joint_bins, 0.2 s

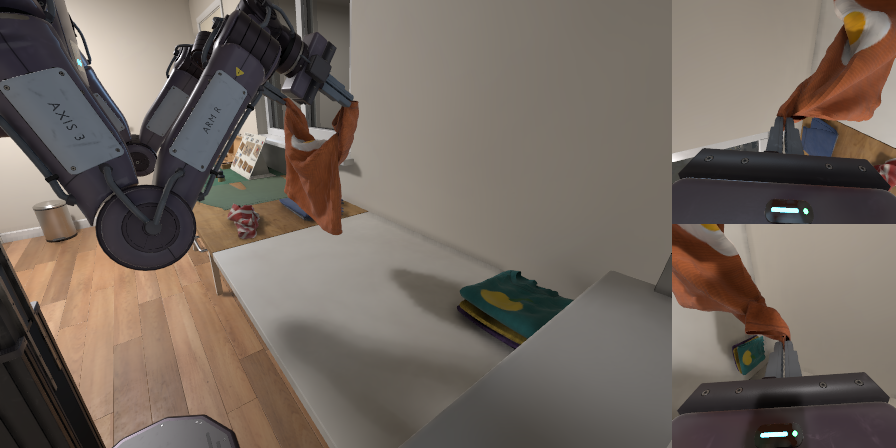R joints 16 16 -12 130 -29 -84 -42, 562 -156 1300, 86 0 -52, 52 -1 86, 2. L joints 18 12 -6 128 -52 -84 -26, 563 156 1300, 86 -1 -51, -51 0 -86, 3. Torso joints 939. Base. Camera 180 -699 1305, 51 77 -39, 83 -55 -1

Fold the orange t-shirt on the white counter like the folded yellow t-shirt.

120 118 141 129 123 129 116 0 123 120 139 128 124 127 119 0 128 128 128 128
